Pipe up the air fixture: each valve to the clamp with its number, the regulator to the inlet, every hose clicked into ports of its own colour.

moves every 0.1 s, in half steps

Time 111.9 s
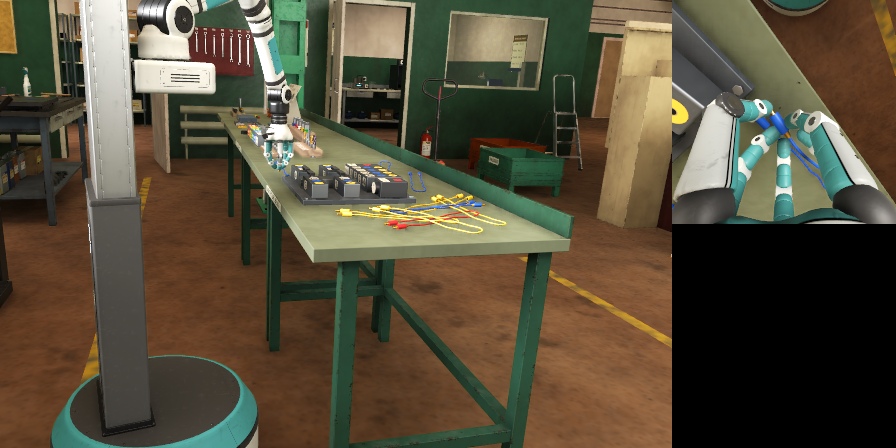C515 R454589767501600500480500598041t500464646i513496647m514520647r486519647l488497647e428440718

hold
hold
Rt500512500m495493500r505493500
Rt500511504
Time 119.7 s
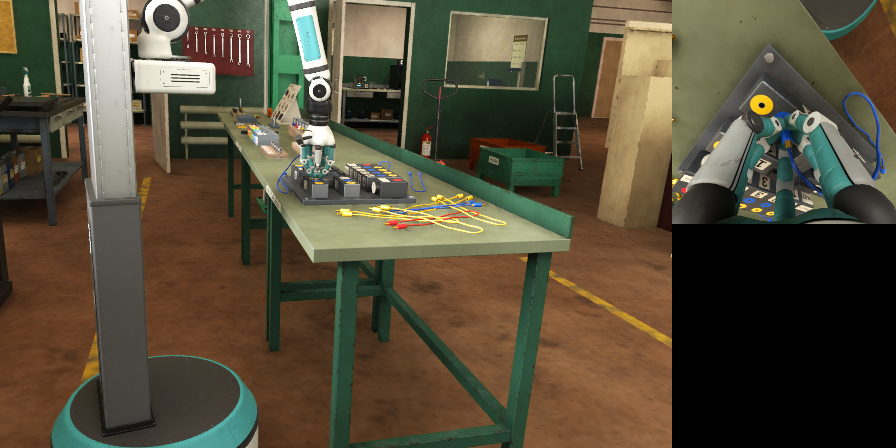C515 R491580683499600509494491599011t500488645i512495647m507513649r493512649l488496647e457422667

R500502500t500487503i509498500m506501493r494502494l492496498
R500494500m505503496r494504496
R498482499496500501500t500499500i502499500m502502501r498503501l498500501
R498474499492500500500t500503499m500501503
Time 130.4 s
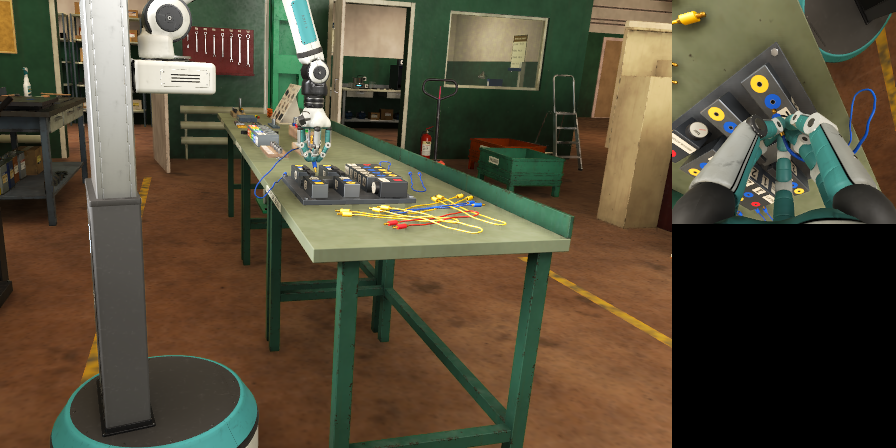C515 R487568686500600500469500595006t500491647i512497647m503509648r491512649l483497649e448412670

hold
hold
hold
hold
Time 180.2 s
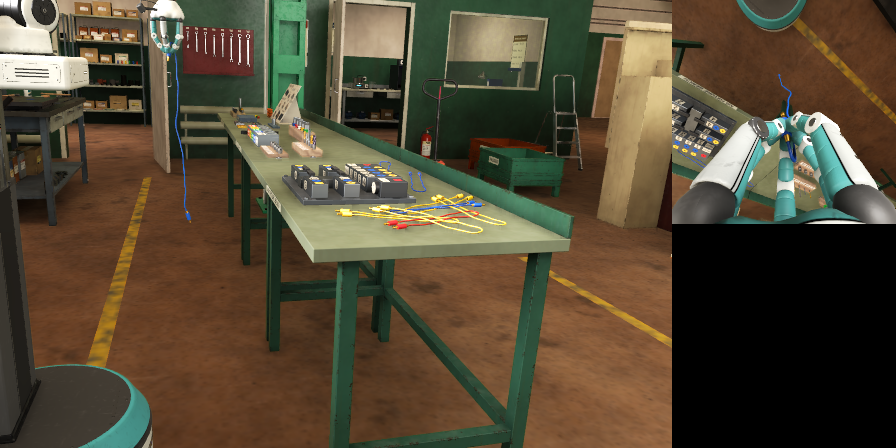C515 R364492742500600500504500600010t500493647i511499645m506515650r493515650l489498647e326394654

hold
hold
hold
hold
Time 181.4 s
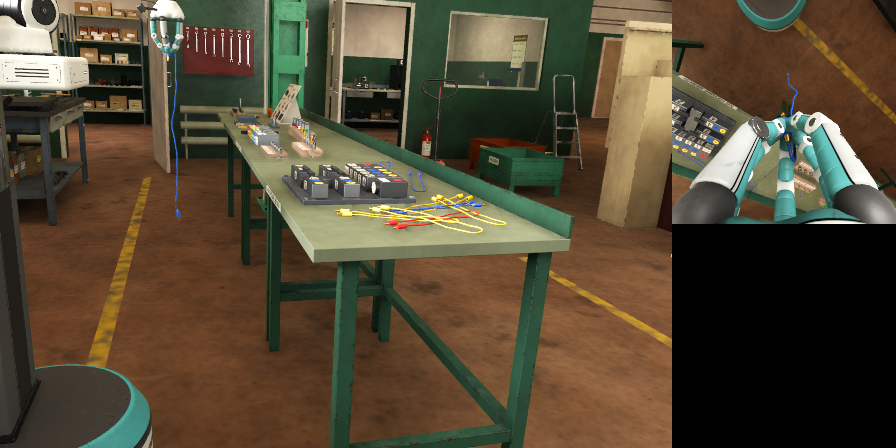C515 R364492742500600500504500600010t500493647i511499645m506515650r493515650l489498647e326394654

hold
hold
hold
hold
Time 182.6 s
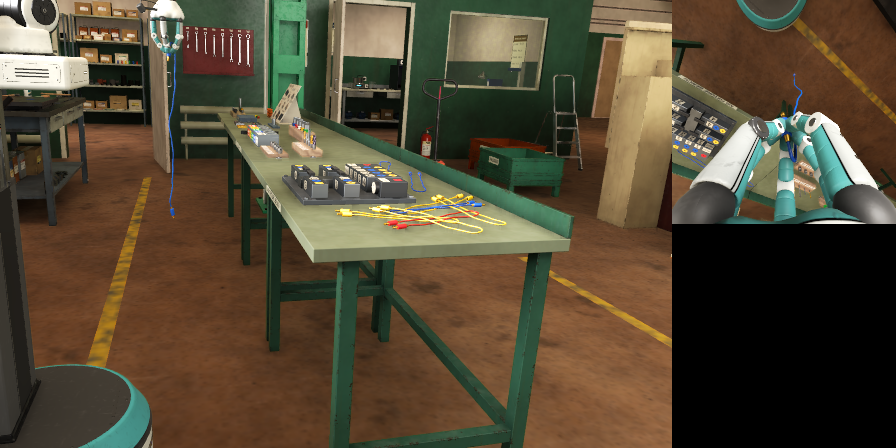C515 R364492742500600500504500600010t500493647i511499645m506515650r493515650l489498647e326394654

hold
hold
hold
hold
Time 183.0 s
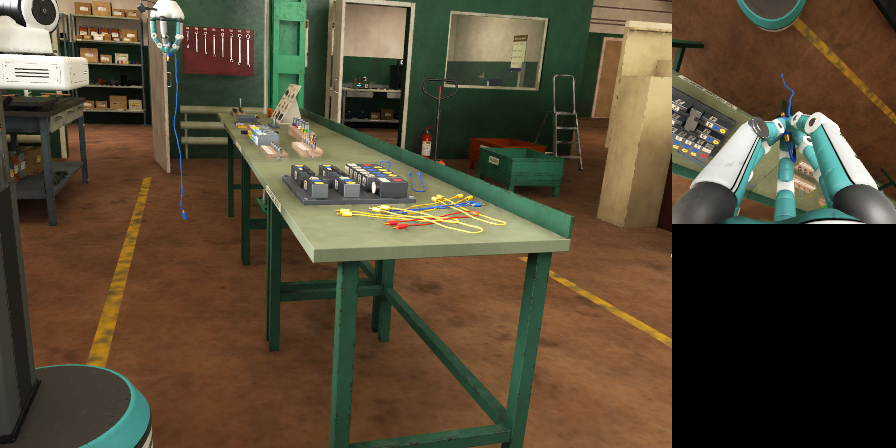C515 R364492742500600500504500600010t500493647i511499645m506515650r493515650l489498647e326394654

hold
hold
hold
hold
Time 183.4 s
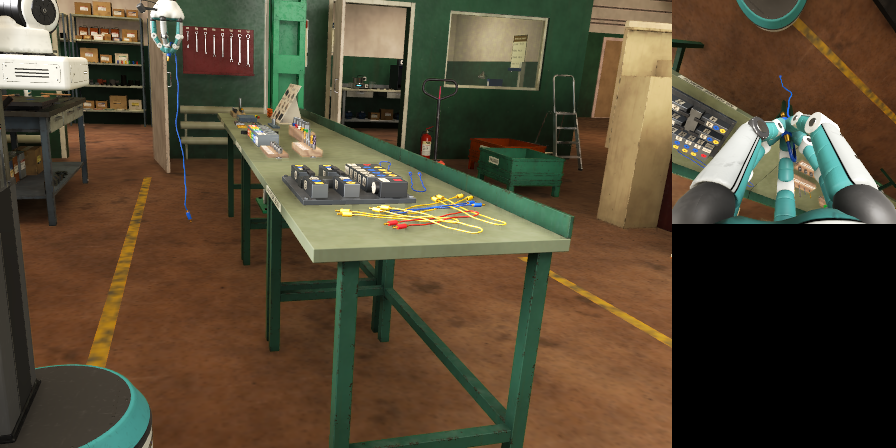C515 R364492742500600500504500600010t500493647i511499645m506515650r493515650l489498647e326394654

hold
hold
hold
hold
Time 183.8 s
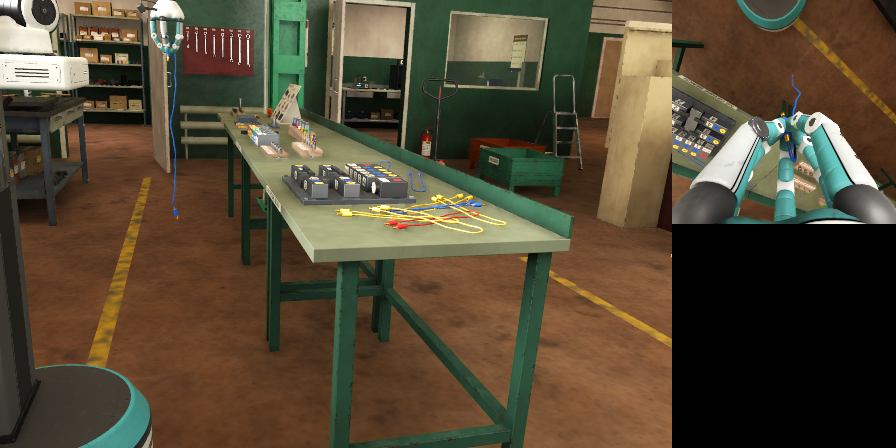C515 R364492742500600500504500600010t500493647i511499645m506515650r493515650l489498647e326394654

hold
R498472496504500498500
R498442496506500499500
R498412496510500497500
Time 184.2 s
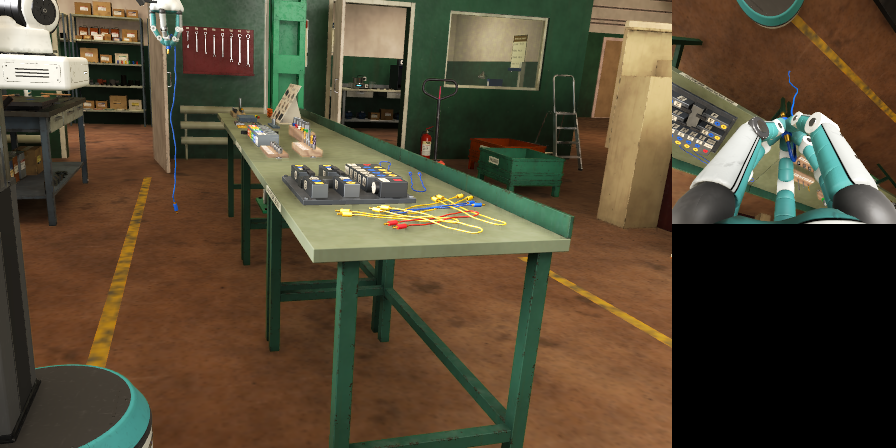C515 R364484742501600503504497600010t500493647i511499645m506515650r493515650l489498647e325393651

R498396496515500496500
R497388494517500496500
R498386496517500496500
R498390496517500496500
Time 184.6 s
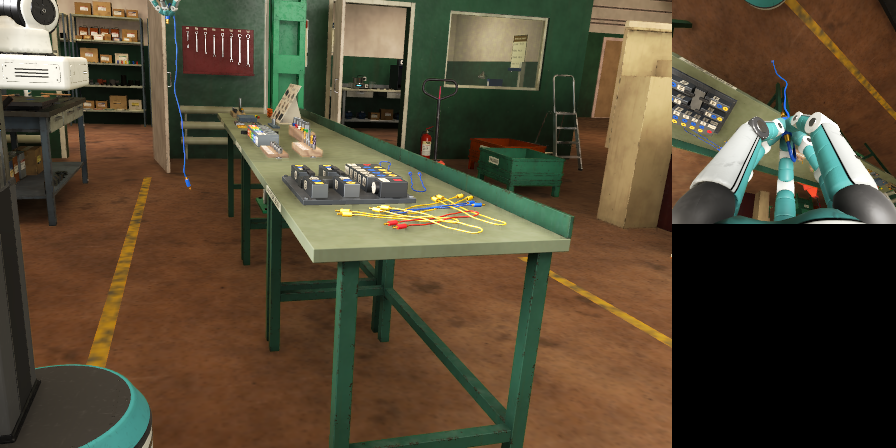C515 R364460742504599515504484599010t500493647i511499645m506515650r493515650l489498647e320389640

R498396496515500496500
R498418496510500497500
R500446498
R500474498
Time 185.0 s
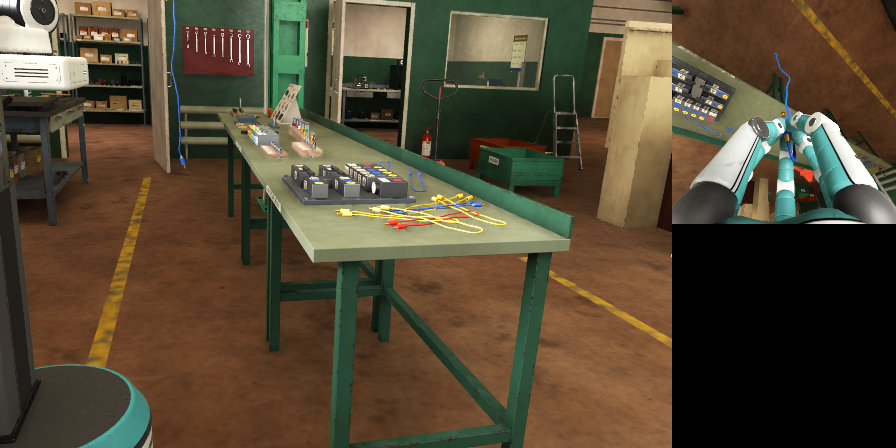C515 R364445742506598521504478598010t500493647i511499645m506515650r493515650l489498647e318388636

hold
hold
hold
hold
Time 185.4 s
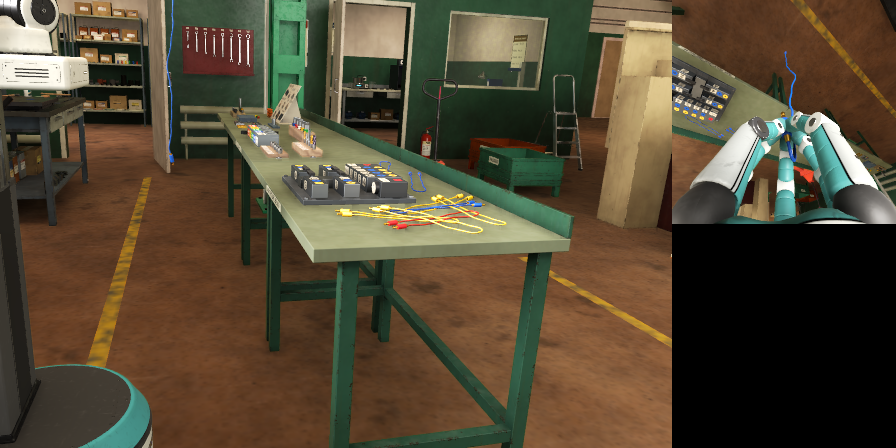C515 R364444742506598521504479598010t500493647i511499645m506515650r493515650l489498647e318388636

hold
hold
R498500496
hold
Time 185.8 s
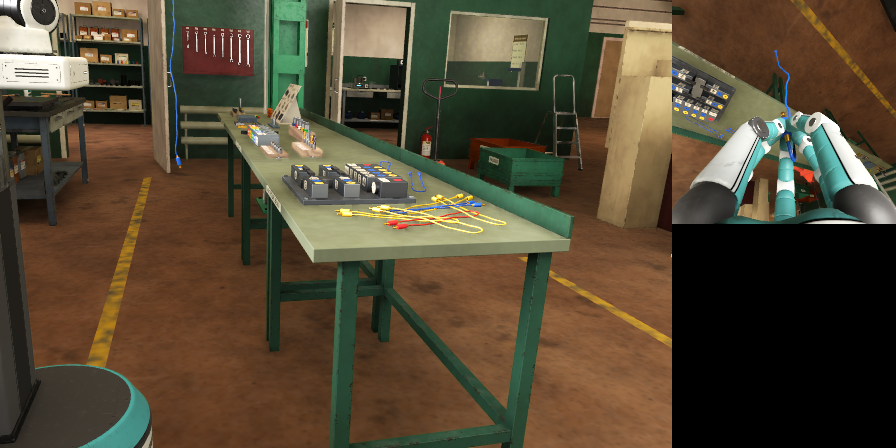C515 R364445742506598521504479598010t500493647i511499645m506515650r493515650l489498647e318388636

hold
hold
hold
hold
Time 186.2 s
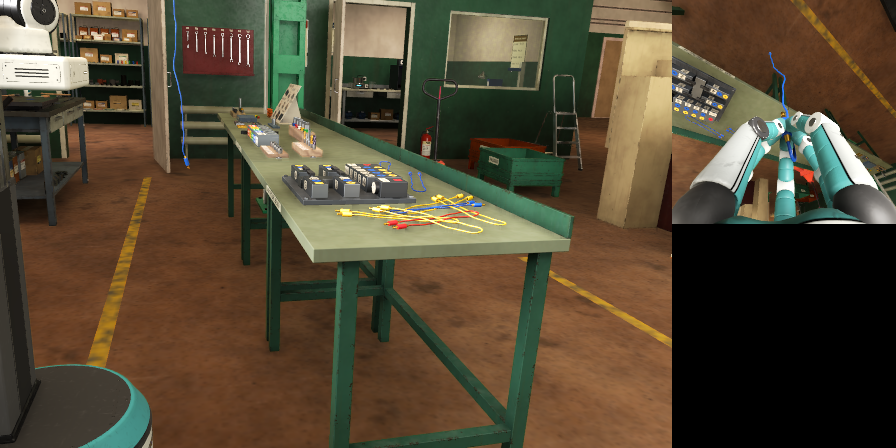C515 R364445742506598521504479598010t500493647i511499645m506515650r493515650l489498647e318388635

B503501500
B509502500
B516504500
B522506500
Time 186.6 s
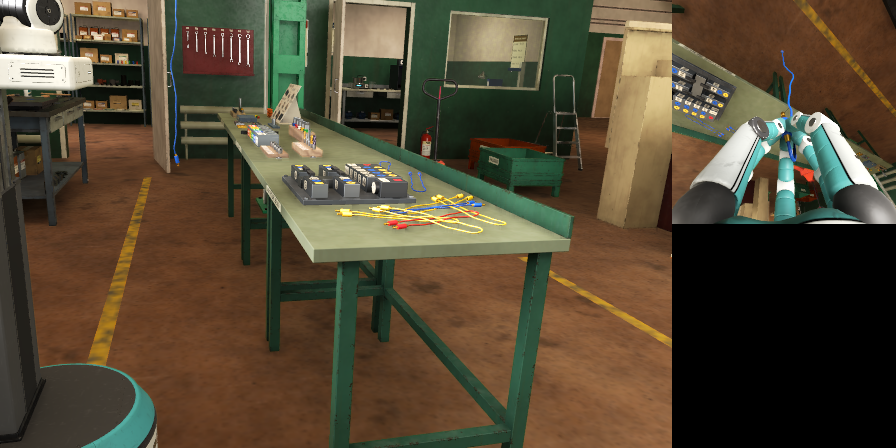C515 R367444744506598521504478598010t500493647i511499645m506515650r493515650l489498647e321388637

B527507500
B532508500
R502498496 B537510500
B541511500
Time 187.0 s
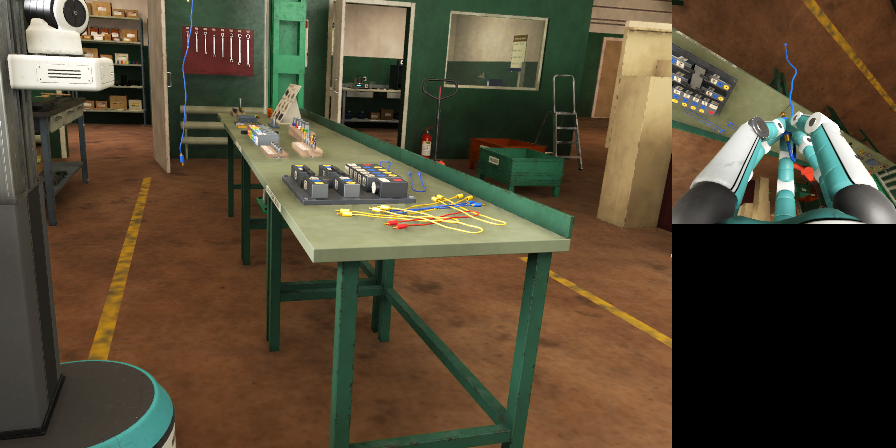C515 R381444752506598521504478598010t500493647i511499645m506515650r493515650l489498647e334388644

B544512500
B548512500
B551513500
B553514500
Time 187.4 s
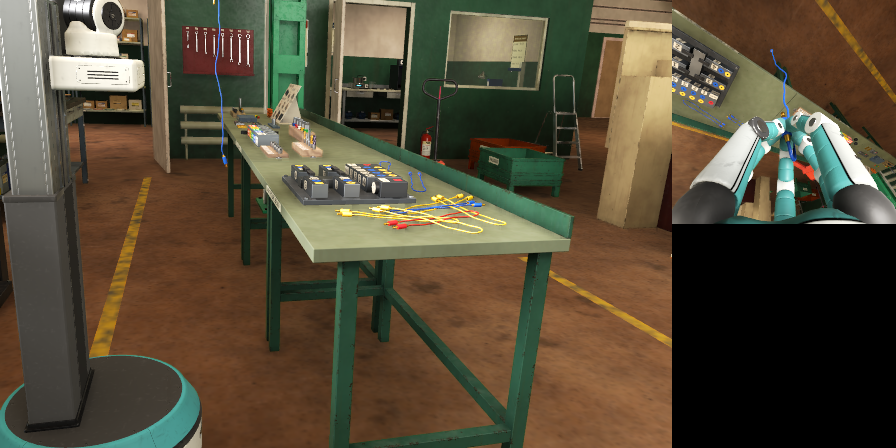C515 R400444763506598521504479598010t500493647i511499645m506515650r493515650l489498647e352388655

B554514499
B554514500
B554514500
B553514500
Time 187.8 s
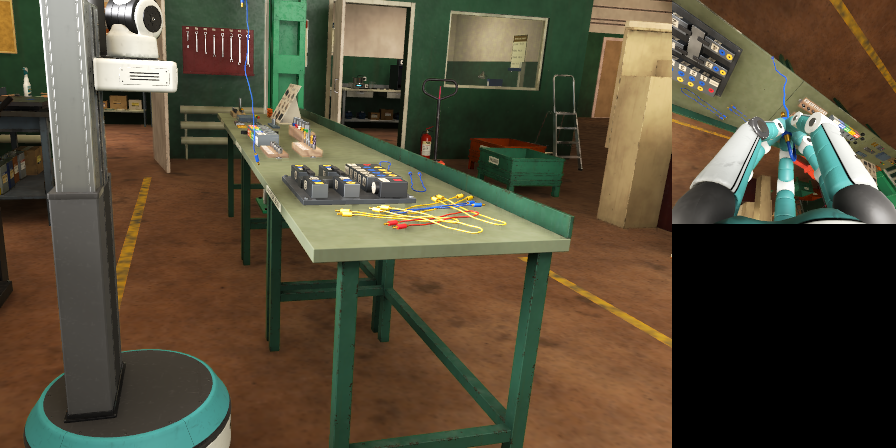C515 R422445775506598521504479598010t500493647i511499645m506515650r493515650l489498647e374388667

B552513500
B550513500
B547512500
B543511500
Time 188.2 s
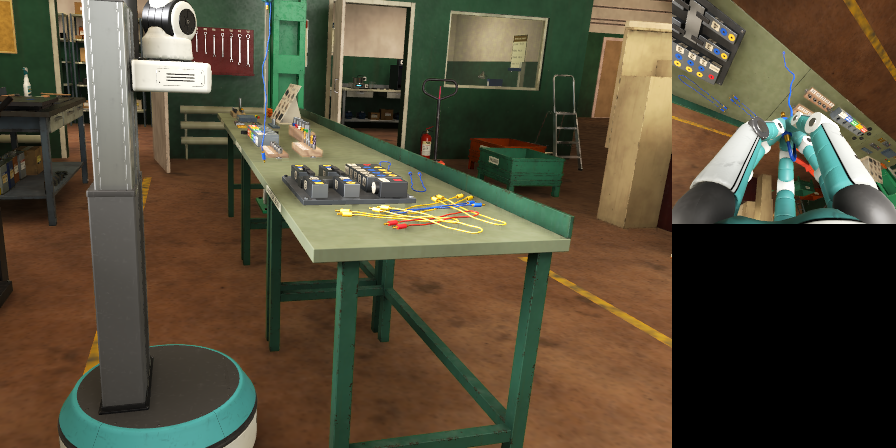C515 R442445786506598521504479598010t500493647i511499645m506515650r493515650l489498647e393388678

B539510500
R496496496502500498500 B535509500
B531508500
B525507500
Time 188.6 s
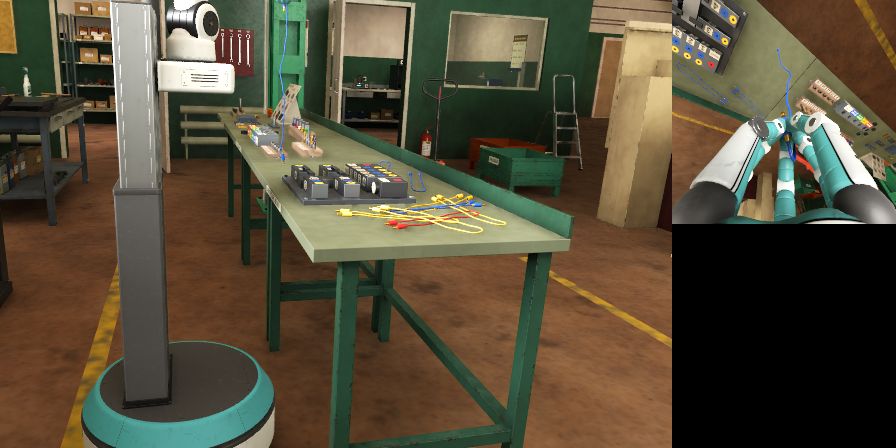C515 R455445793506597522504478597010t500493647i511499645m506515650r493515650l489498647e407388685

B519505500
B513503500
R495496493 B507502500
hold
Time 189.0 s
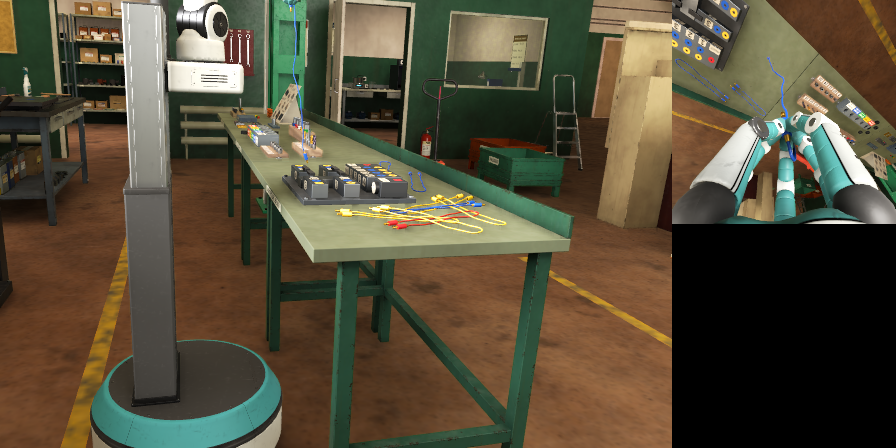C515 R459445796506597522504478597010t500493647i511499645m506515650r493515650l489498647e413388688

hold
hold
hold
hold
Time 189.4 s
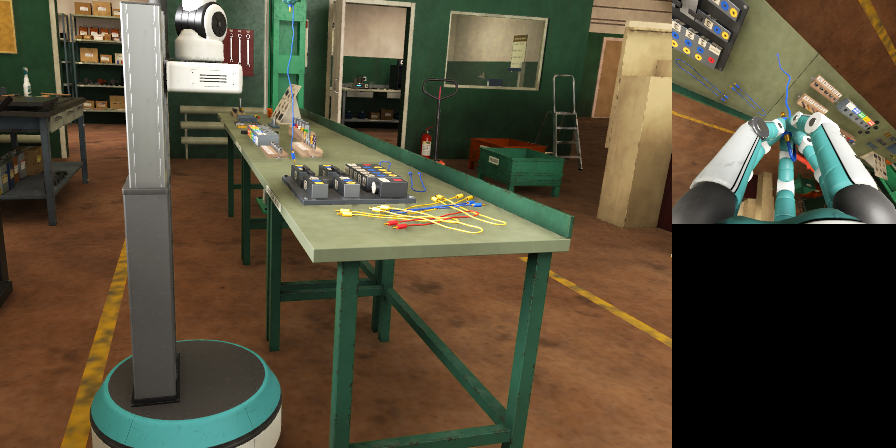C515 R459444796506597522504478597010t500493647i511499645m506515650r493515650l489498647e413388689

hold
hold
hold
hold
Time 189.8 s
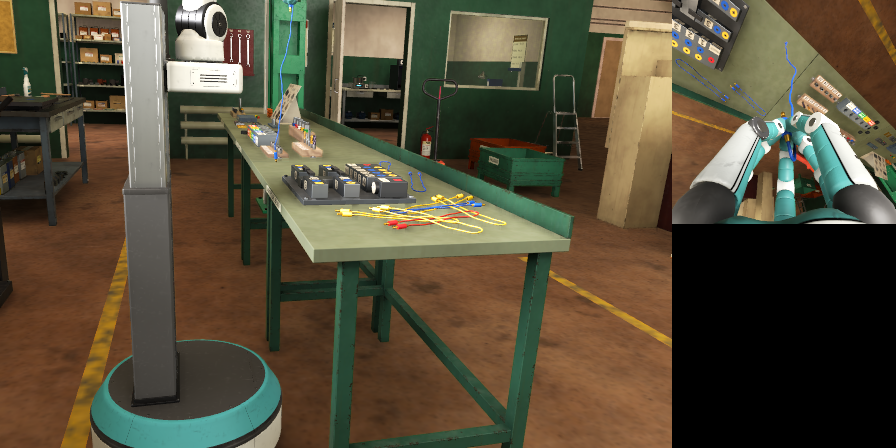C515 R459444796506597522504478597010t500493647i511499645m506515650r493515650l489498647e413388689

hold
hold
hold
hold
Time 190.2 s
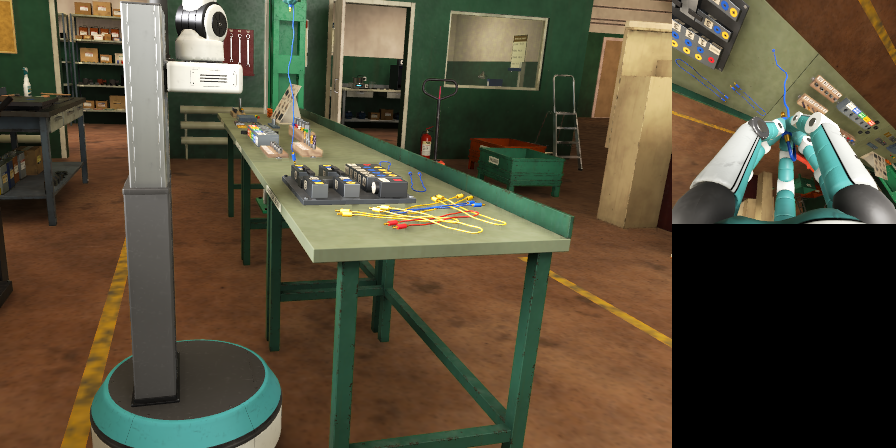C515 R459444796506597522504478597010t500493647i511499645m506515650r493515650l489498647e413388689

hold
hold
R526498503
R553500512
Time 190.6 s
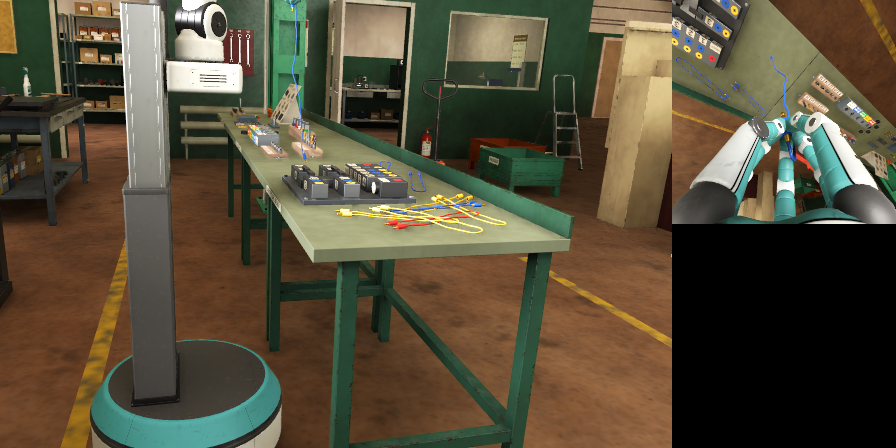C515 R462444796506597522504478597010t500493647i511499645m506515650r493515650l489498647e414388690

R570516518
R575534516
R553562510
R524584503500498500500
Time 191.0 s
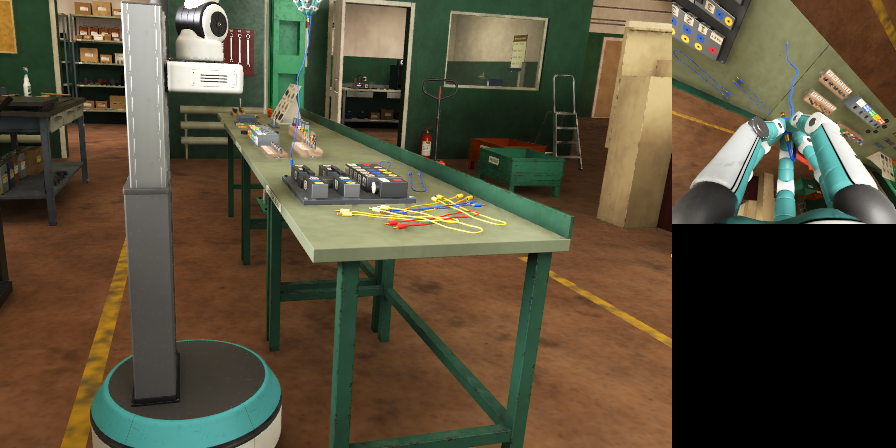C515 R476455800506597522503478598010t500493647i511499645m506515650r493515650l489498647e420391698

R505592494498496500500
R501594490498494500500
R508594485498490500500
R517592478496490500500
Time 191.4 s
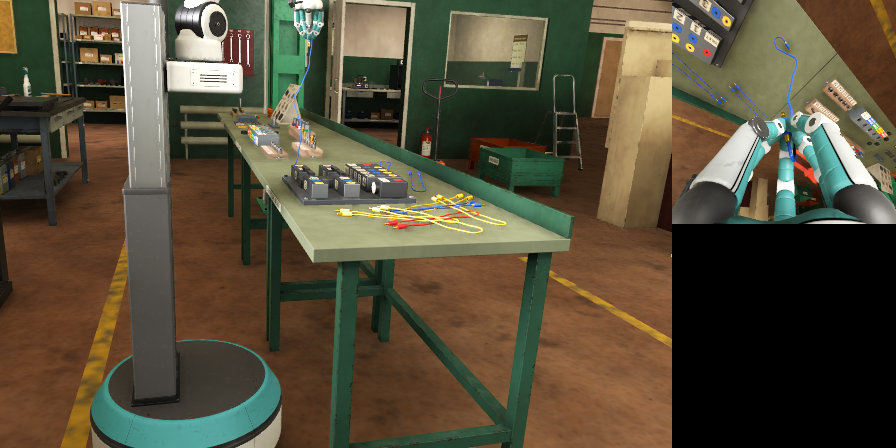C515 R477476798504598520498480598010t500493647i511499645m506515650r493515650l489498647e422392700

R526586467494488501500
R533580459494488501500
R539576454494488499500
R542570450494486499500
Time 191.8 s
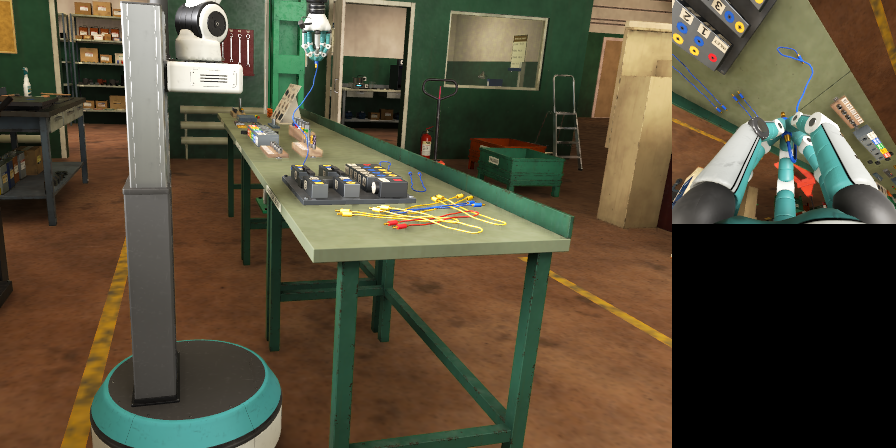C515 R485494790502599515488485598010t500493647i511499645m506515650r493515650l489498647e427394703

R544568449494486501500
R544568447492486501500
R544568447492486499500
R544568449494486499500
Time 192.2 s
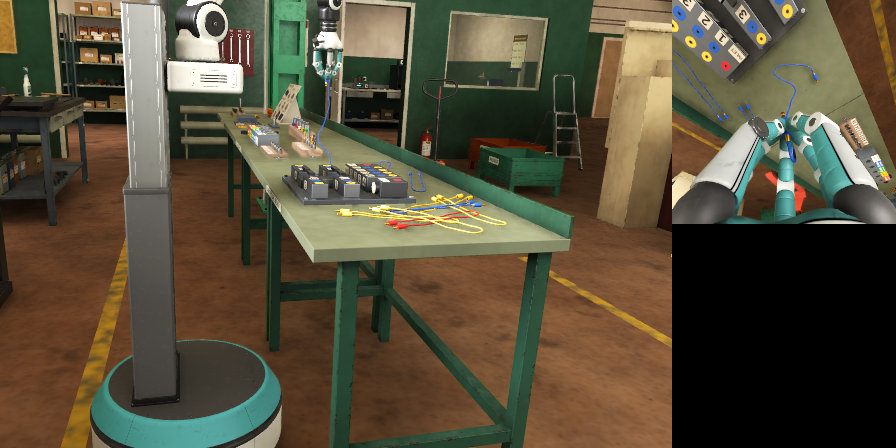C515 R496510779500599510478490597010t500493647i511499645m506515650r493515650l489498647e434397706

R542568448494486499500
R544568447492486499500
R544568447492486497500
R544568449494488497500
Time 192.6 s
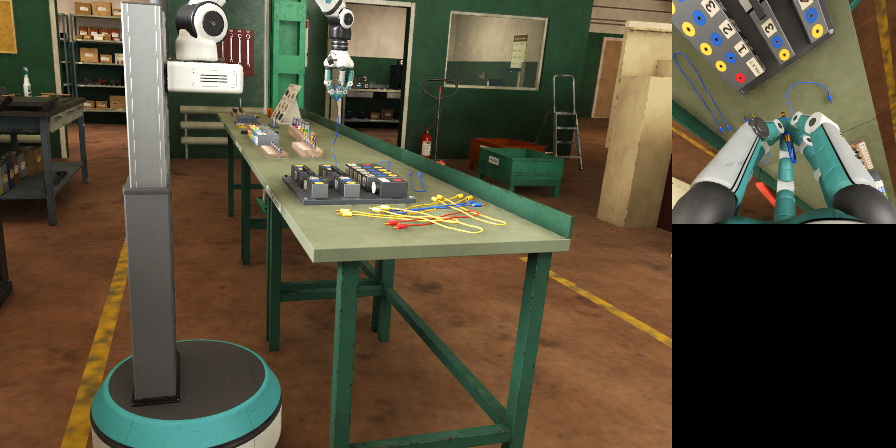C515 R506526768499600505467495594010t500493647i511499645m506515650r493515650l489498647e443402709

R542568448494488499500
R544566447494488499500
R546566447496490498500
R546566445496494498500
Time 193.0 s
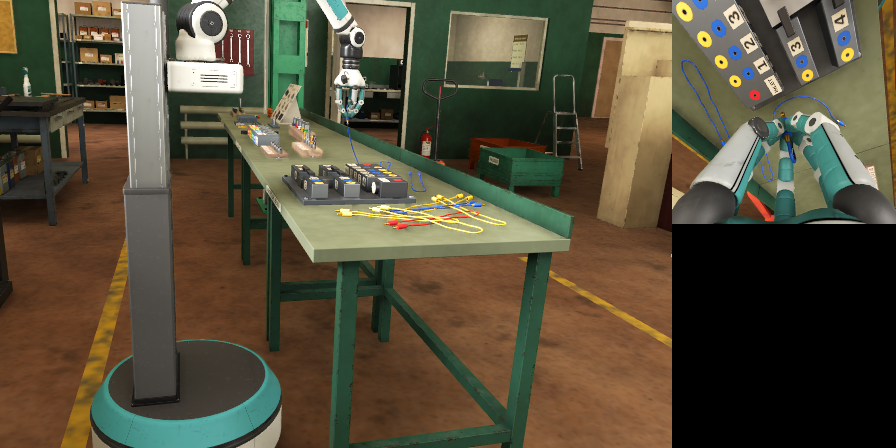C515 R516541757499600501460499592010t500493647i511499645m506515650r493515650l489498647e454409710

R547562443498496498500
R551556441
R553548438
R556546434
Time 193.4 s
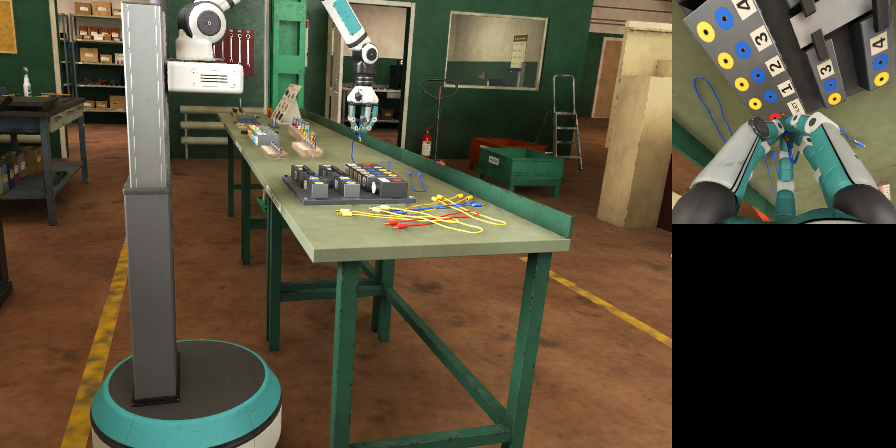C515 R528553744499600501459499591010t500493647i511499645m506515650r493515650l489498647e464417708

R551548439
R542554448
R526550467
R510538485
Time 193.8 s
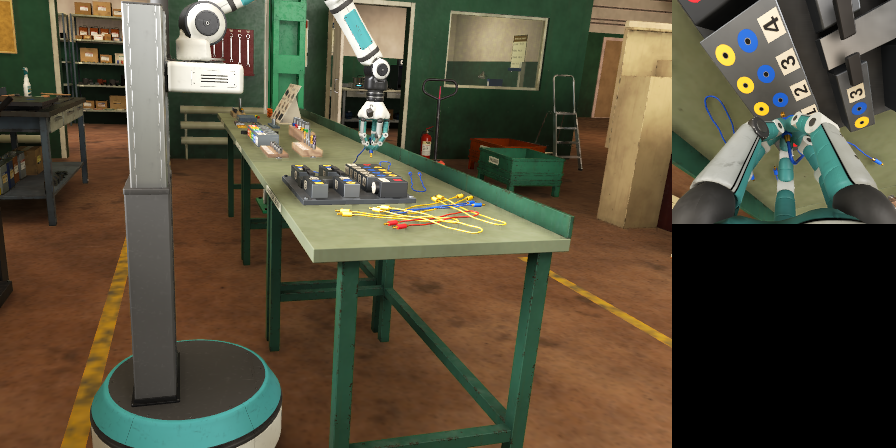C515 R536565735499600501459499591010t500493647i511499645m506515650r493515650l489498647e473425705

R501520494
hold
hold
hold
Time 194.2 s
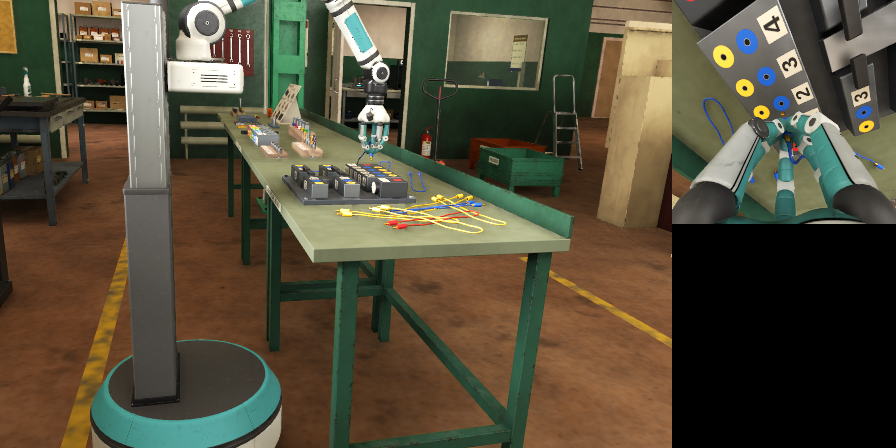C515 R536566734500600500459500591010t500493647i511499645m506515650r493515650l489498647e474427706

hold
hold
hold
R498496500
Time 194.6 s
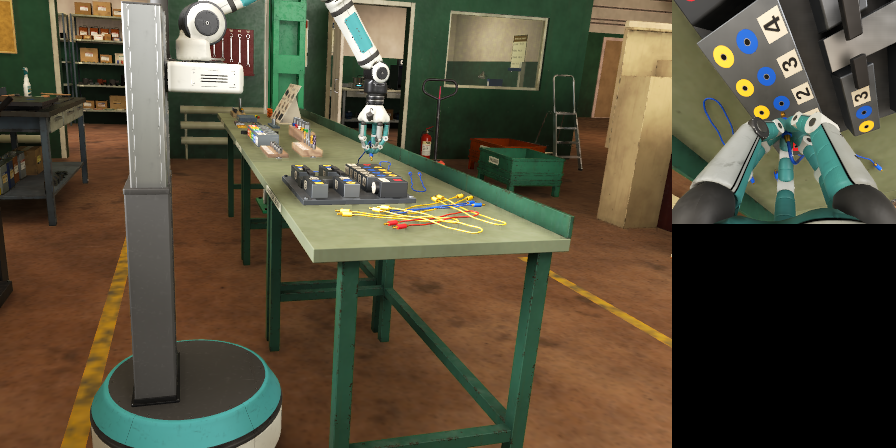C515 R536566734500600500459500591010t500493647i511499645m506515650r493515650l489498647e474427706

hold
hold
hold
R499514490
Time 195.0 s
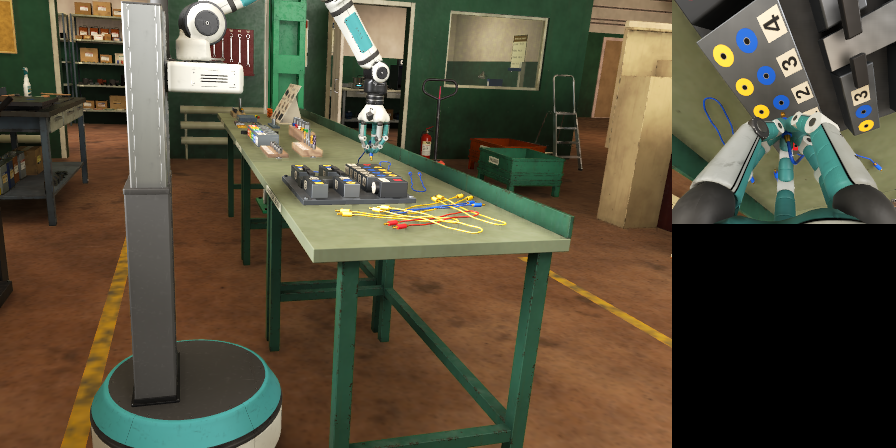C515 R536567735500600500459500591010t500493647i511499645m506515650r493515650l489498647e474427706

R500528486
R501530490
R500520500
R500514504
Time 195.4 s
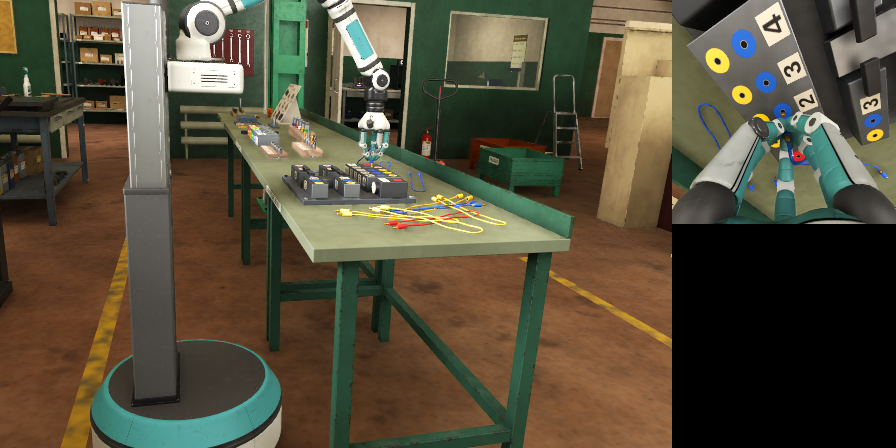C515 R536573734500600500459500591010t500493647i511499645m506515650r493515650l489498647e477431706

R500510504
R500506502
R500506502
R498506500
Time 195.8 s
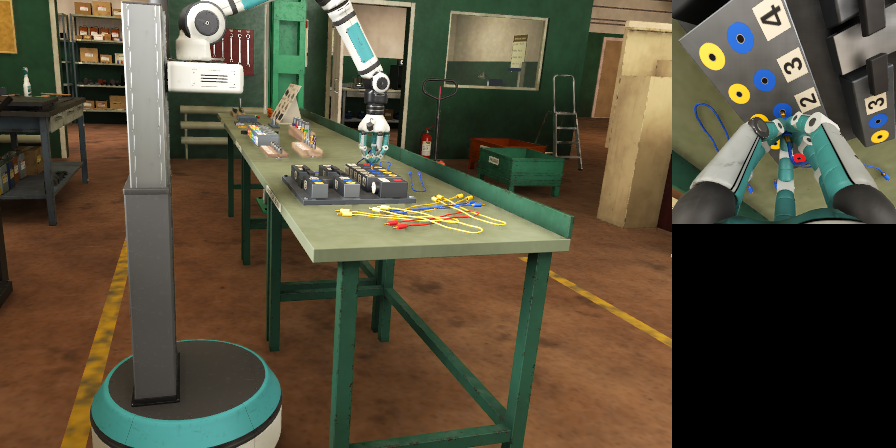C515 R536575735500600500459500591010t500493647i511499645m506515650r493515650l489498647e477433707

R498504498t500496500
R499504492510500503500t500493500
R501502488521500506500t500492499
R502500484527500507500i496503498m491490493r509490493l505502497
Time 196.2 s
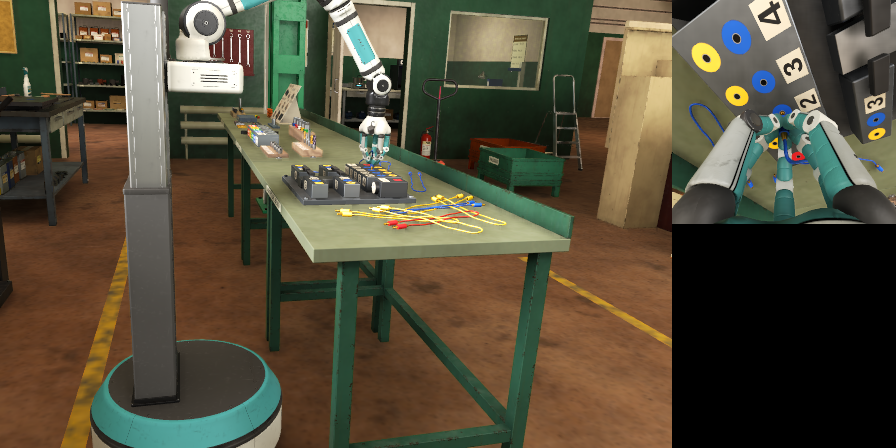C515 R537575734497599510459490591010t500485647i511494645m506510648r494510648l489494647e479433704

R502502484529500507500t500500498i496505497m491492494r509493494l506505497
R502504484529500507500t500504500i495506497m491493494
R502506486527498507500
R499510490518498504500
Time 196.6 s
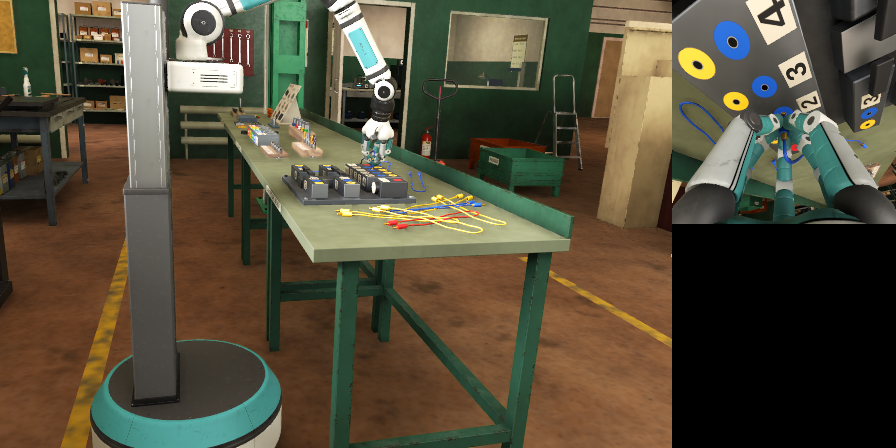C515 R537575732492596528460471587010t500486647i511495645m506510649r493510649l489495648e482435697

R498512496
Rt500505500
Rt500508499l506503497
Rt500510499
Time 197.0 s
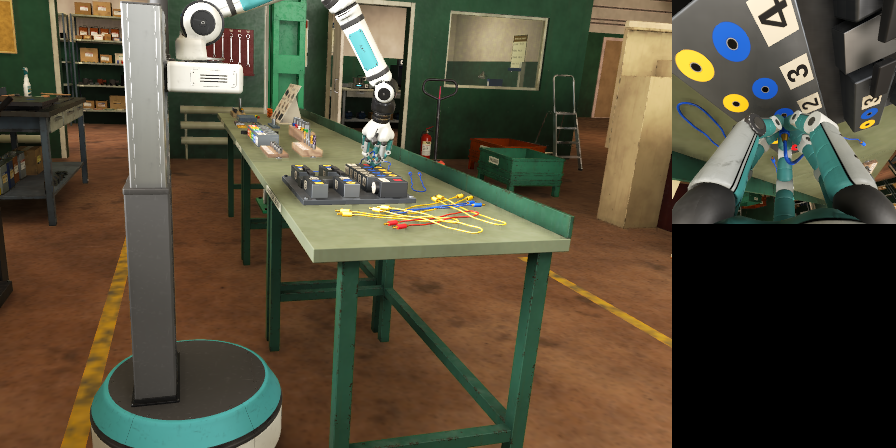C515 R537576731492595531460469586009t500489648i511497645m506512649r493512649l488496648e483435696

Rt500511496i495503497
Rt500511494m491490493r509491493l506501497
R496504500t500510492i495501498r509490493
R494504501
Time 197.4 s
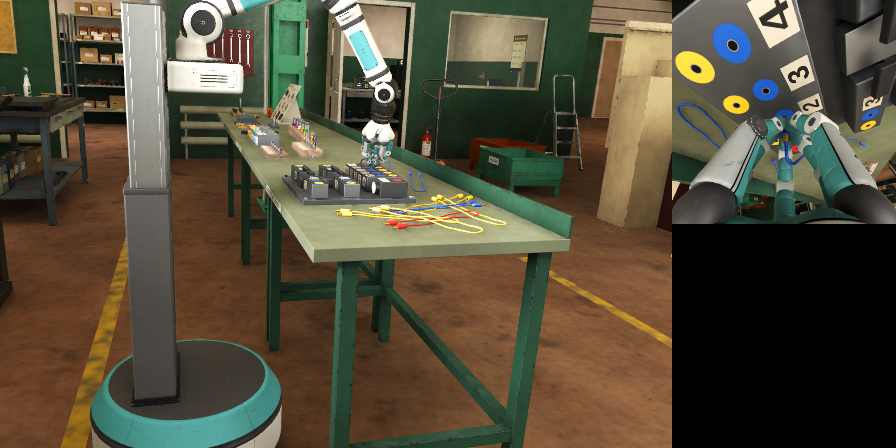C515 R537577731492595531460469586010t500490647i511498645m506513649r493513649l488497647e483436696

R492502503
R494502503
R494506503
R496508502
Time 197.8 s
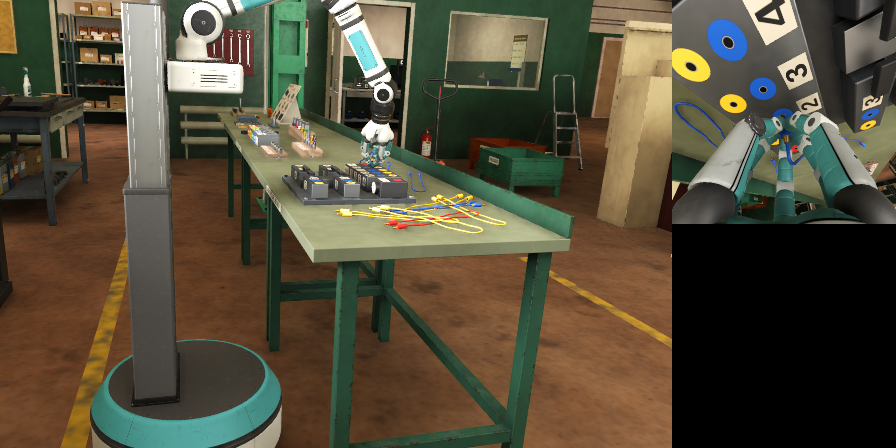C515 R537577732492595531460469586010t500490647i511498645m505513649r493513649l489497647e483436696

R496510500
R496512500
R496512500
R496512500
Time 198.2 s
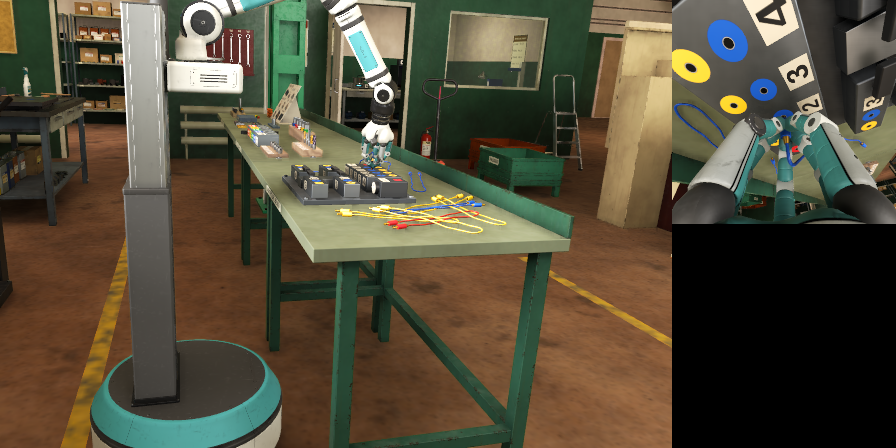C515 R537577732492595531460469586010t500491646i511498645m506513649r493513649l489497647e483436696

Rt500499501
Rt500498501
Rt500498501
hold
Rt500502499l506502497
